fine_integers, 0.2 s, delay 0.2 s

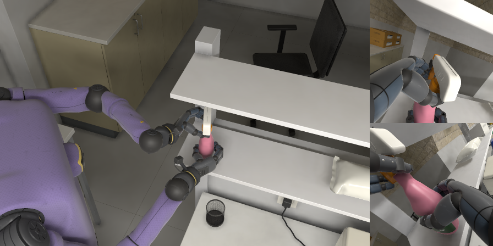R 614 -50 92, 40 90 -16, 92 -40 0, 45, tips 17 11 106, 26 71 107, 7 71 107. L 612 -42 191, 84 -31 -45, -40 -90 -14, 55, tips 17 -7 106, 26 -78 107, 7 -78 107. Camera 213 -823 1143, 27 63 -73, 91 -41 -2
61433,-4975,9218,-16444,-10790,-14051,4458,1665,1072,10564,2632,7088,10659,718,7092,10660,61219,-4218,19146,25131,-6479,15826,5463,1674,-730,10637,2632,-7753,10677,718,-7751,10677

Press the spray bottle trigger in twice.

61408,-4964,9291,-16463,-10804,-14030,2959,2076,3892,9953,2632,5091,10175,718,5898,10465,61198,-4167,19156,25138,-6476,15836,2891,1828,-3688,9984,2632,-5167,10147,718,-6214,10497
